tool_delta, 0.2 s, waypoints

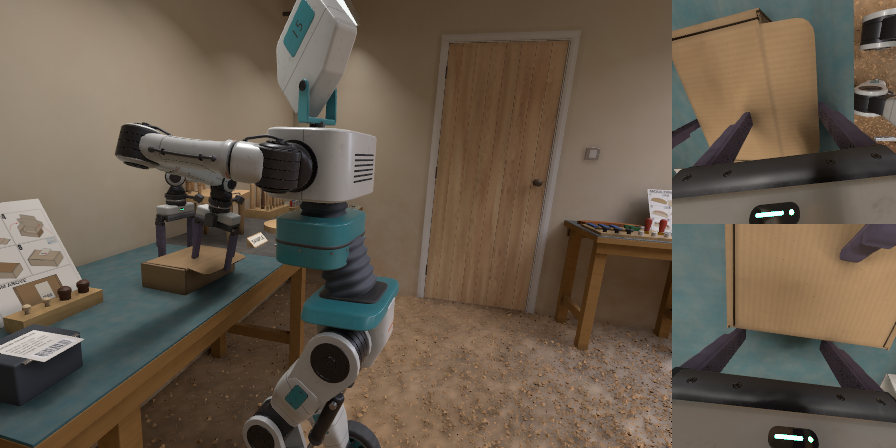R -533 363 1193, -2 100 1, -31 0 -95, 124. L -377 353 1080, -19 98 5, 93 19 -30, 109. Base. Camera 434, 1 20 98, 100 -5 0

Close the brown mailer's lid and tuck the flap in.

R503501500500501499500 L499494510520500500499 B500500500
